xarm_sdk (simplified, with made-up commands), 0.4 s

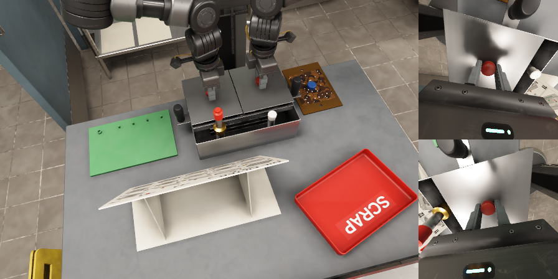R 402 -117 141, 0 0 -100, -100 -6 0, 29. L 392 42 141, 0 0 -100, 100 6 0, 29. Base. Camera 996 -151 865, -51 0 -86, 16 98 -9
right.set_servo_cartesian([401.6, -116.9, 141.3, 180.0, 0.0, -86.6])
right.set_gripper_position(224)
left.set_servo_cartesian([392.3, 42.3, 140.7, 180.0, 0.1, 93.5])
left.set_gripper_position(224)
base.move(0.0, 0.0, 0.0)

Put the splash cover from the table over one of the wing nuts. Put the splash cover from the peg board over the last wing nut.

right.set_servo_cartesian([400.7, -118.1, 132.1, 180.0, 0.0, -86.6])
right.set_gripper_position(0)
left.set_servo_cartesian([391.9, 41.9, 132.8, 179.9, 0.1, 93.5])
left.set_gripper_position(0)
base.move(-0.1, 0.0, 0.0)
